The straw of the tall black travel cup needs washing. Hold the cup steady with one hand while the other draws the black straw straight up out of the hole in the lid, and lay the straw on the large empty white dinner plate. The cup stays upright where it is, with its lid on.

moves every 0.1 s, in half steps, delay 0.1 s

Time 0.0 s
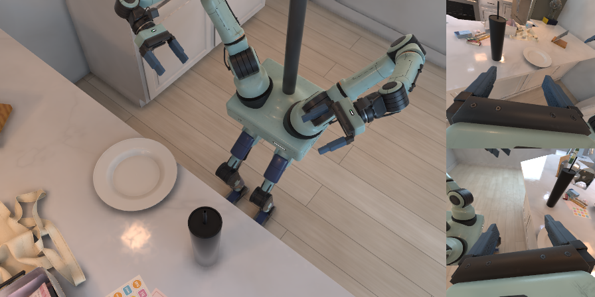C558 R466728466562544435441472424094e484718553 L561727406412537471465491593094e646727487

hold
R500494500e506490494 L500494500e489488508
R500480500e515468485 L500482500e472462519
R498462499e523442478 L498462499e453434529
R497444496e523426474 L497444496e443416530
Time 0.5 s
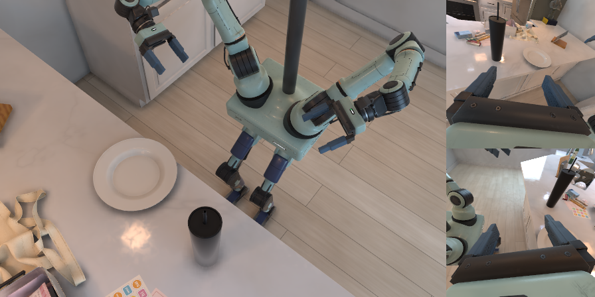C558 R466725466562544435441472424094e485714551 L562725406412537471465491593094e642723489

R496430495e521420473 L497430496e438412526
R497430496e516424479 L497430496499500502500e446420521
R498436499499500502500e512428486 L499436497e453428516
R500442500e509430491 L498442499e456434515
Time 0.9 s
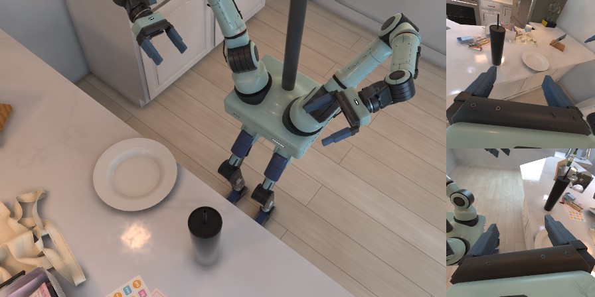C558 R465715466562544435440472425094e488704548 L561715406412537471465491593094e635712492

R500450500e511432492 L500448500e454436514
R502460501501500498500e510434494 L499460502501500498500e451442515
R502480501e510450494 L501480503e454456514
R503494504 L503494504e467474510
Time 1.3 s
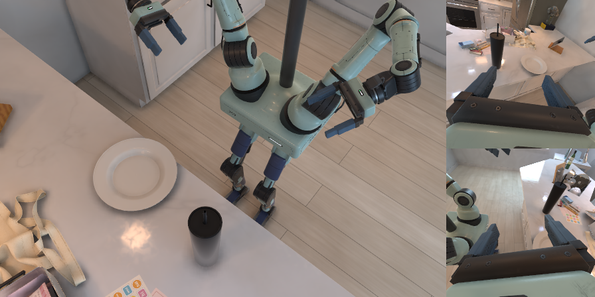C558 R465707466562544435441472425094e489693547 L561706406412537471465491593094e627701495

hold
L504500505
hold
hold
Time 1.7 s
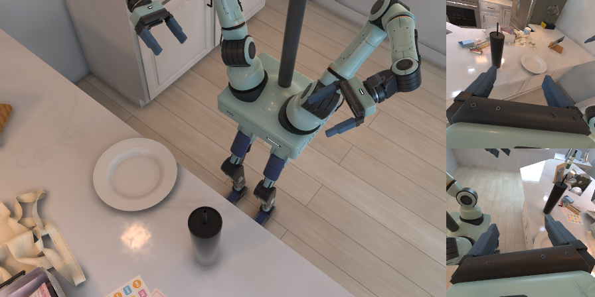C558 R466707467562544435440472425094e490690547 L562707406412537471465491593094e623698496

hold
R503514474504502500500 L485504490501498498500
R514528453510506503500 L475508484502496496500
R524550422516510504500 L454516471503492495500
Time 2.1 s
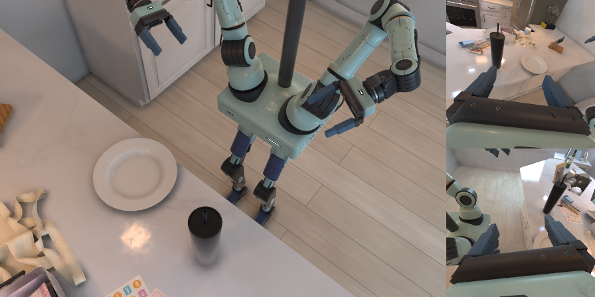C558 R466708465562544435440473425094e490690546 L561707405412538471465491593094e623698496

R526564396520514506500 L438522455501490494500
R529574384522516505500 L424526448502488492500
R530576377522518505500 L418528445501486494500
R531576378520518506500 L417526444501484494500
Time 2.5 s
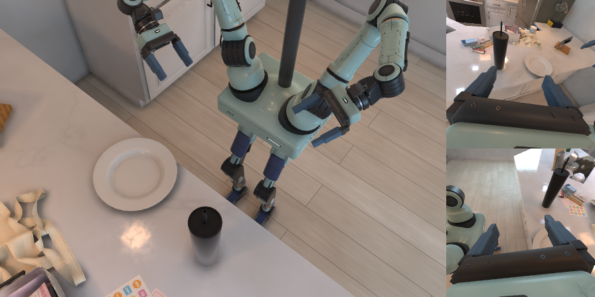C558 R471719446555554436435481427094e489688539 L549711397416542466459491591094e618693490

R532576377518520505500 L418528442498484495500
R532576377517520507500 L417526439498484495500
R531576376516522504500 L419526440497484496500
R531574376513522505500 L419526440496482495500
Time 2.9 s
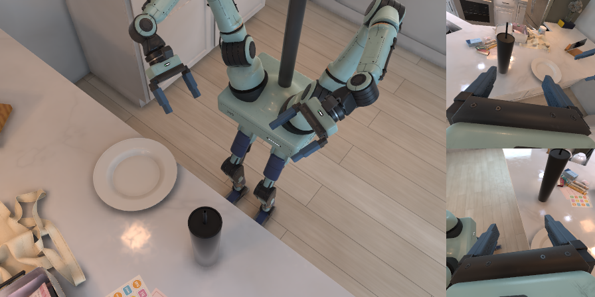C558 R475730429548561437428485432094e487687531 L537715389420544459451493587094e614689483

R531574376512524504500 L420524438495482497500
R531572376510526503500 L420524438491480500500
R529572375506526501500 L419522436490480501500
R528570372502528501500 L421522435488478505500
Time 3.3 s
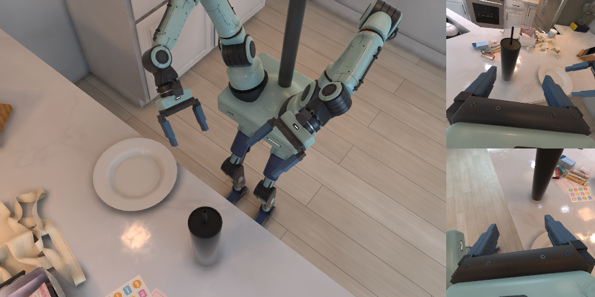C558 R481742409538567436420489441094e485688517 L524719379426544450443496582094e607685473

R528570372498530499500 L422520433486478506500
R529568370493532496500 L425516432483476511500
R526566371489534492500 L430514433479476514500
R524560375482536488500 L438510437480474516500
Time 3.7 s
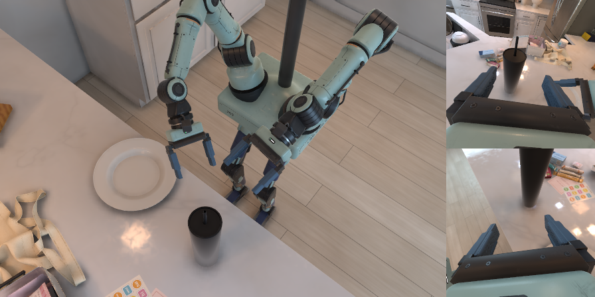C558 R485754388528566430412489454094e485691500 L511722368431537438433500574094e601684461

R521554386477536483500 L448508445480476516500
R513540412475532482500 L461504459483480516500
R507528440479526484500 L472500471484486512500
R506522460483520486500 L481498481487490511500
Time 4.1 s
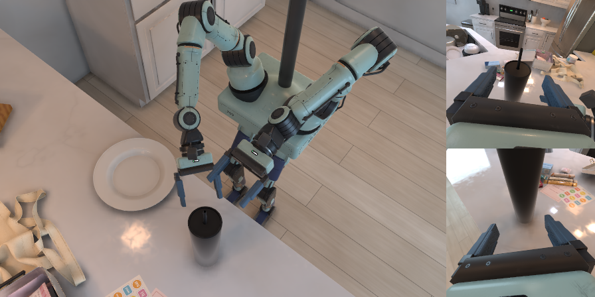C558 R489763369519554418404494474094e479700485 L503724359438523425423501564094e597686444

R504512468484516487500 L486498483490492510500
R501510473486514488500e399586493 L491498484493492510500
R496498478483512489500e410586499 L491500486493494508500
R496494486e436564502 L495498493494496506500
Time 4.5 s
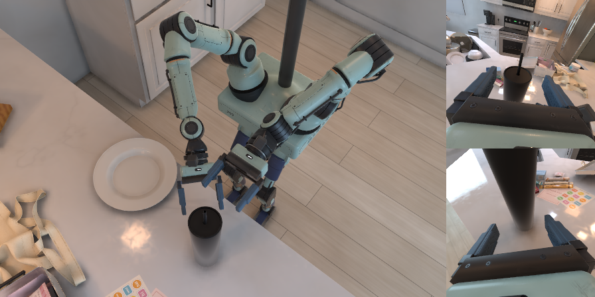C558 R490765365515547413402498482094e469708484 L501724356440517422421500561094e595687440

R498492492491504495500e467536503
R502494496496502498500
hold
hold
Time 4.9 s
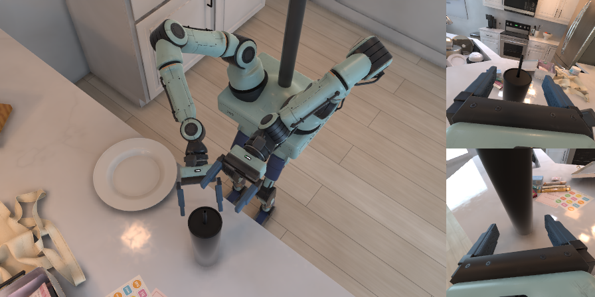C558 R489765364513542410401500485094e461716484 L500724356440514421420500560094e594687439

R502502496 L497500496500500500483
R503510481 L491502486
R507518461 L484506475501500498468
R509528441 L473508461
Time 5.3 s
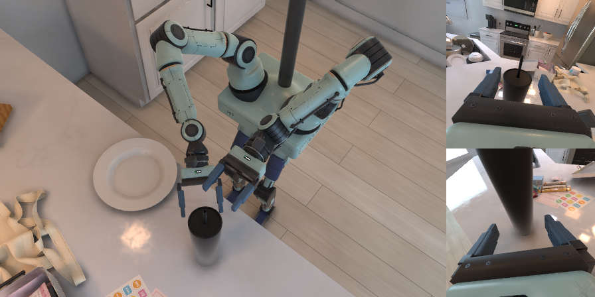C558 R490766361513542410401500485094e461718482 L499724354441514421420500560061e593688437

R511534429 L467510452501500498484
R512536423 L462510448
R514536423500500500495 L463510451500500500483
R512532431 L468508458
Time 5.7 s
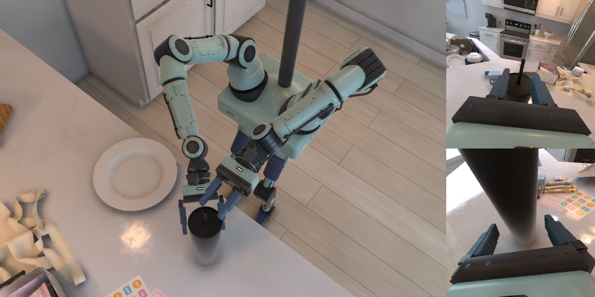C558 R491771351514543411401500485091e464722474 L494725347441515421420500560031e590690432

R511526442 L475506466
R504516463 L485502478
R503508481
hold
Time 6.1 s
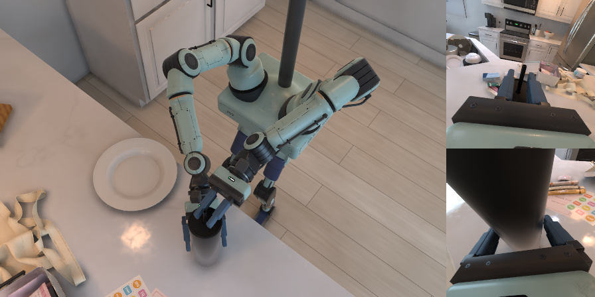C558 R493775342513543411401500485089e471726464 L490726342441515421420500560028e585693425

R500500500498500499484 L499500502500500500487
hold
R500500500500500500500
hold
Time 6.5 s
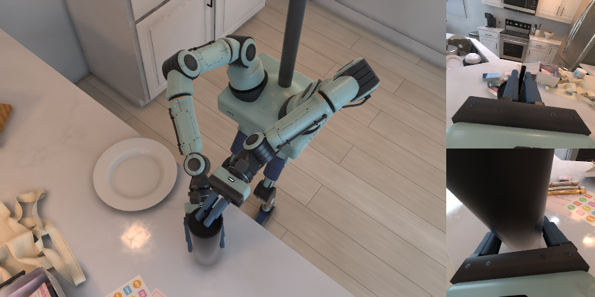C558 R493775342514542410401500485077e471727464 L490726342441515421420500560015e585693425

hold
hold
hold
L500500500500500500493
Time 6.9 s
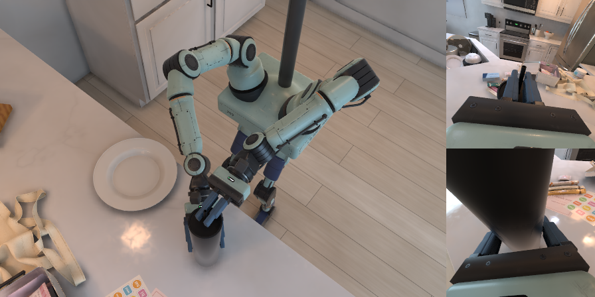C558 R493775342514542410401500485078e471727464 L490726342441515421420500560015e585693425

hold
hold
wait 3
L500476500
L500448500
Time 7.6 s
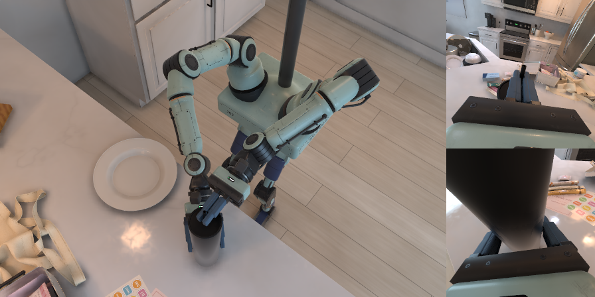C558 R493775342514542410401500485078e471727464 L490726342441515421420500560007e585693425

L500410500
L502386501
L502370501
L502366501
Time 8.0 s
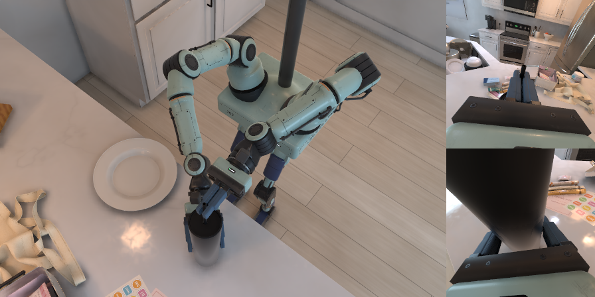C558 R493775342514542410401500485078e471727464 L490713342441515421420500560007e586691429

L500366500
L500368500
L499366502
L499366502
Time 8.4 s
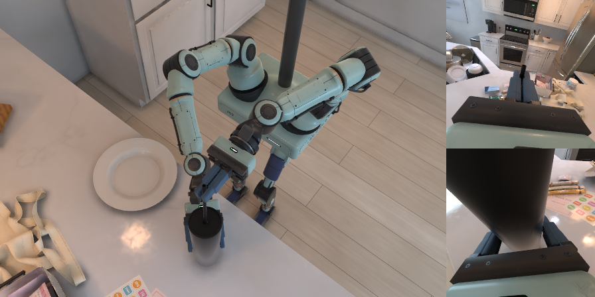C558 R493775342514542410401500485078e471727464 L491688342441514421420500560007e586689432

L499368502
L499374502498500499500
L499392502
L500416500
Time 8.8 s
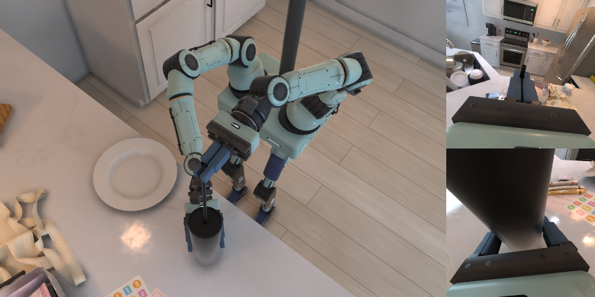C558 R493775342513542410401500485078e471727464 L490669342441515421420500560007e582691429

L502450501
L503476499
hold
hold
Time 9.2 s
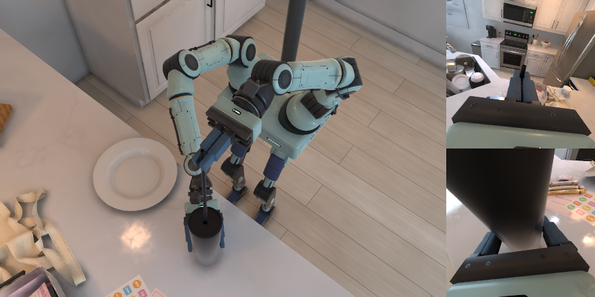C558 R493775342514542410401500485078e471727464 L490661342441514421420501560007e576692427

hold
R500500500500500500517 L486504513509496505500
L473510529519494508500
L454520548529490513500
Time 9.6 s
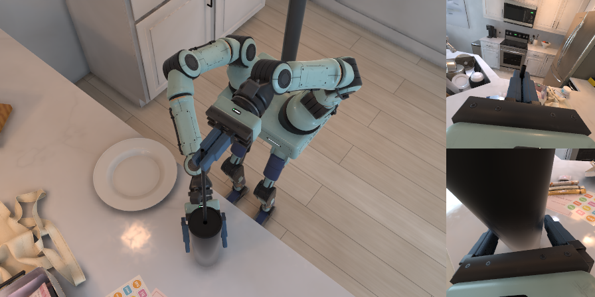C558 R493775342514542410401500485094e471727464 L490661343441515420419499559007e576692427

R498498504 L443532560537488515500
R495490522 L437546566542484518500
R491478550 L440556565545484517500
R482466584 L443568563545484517500
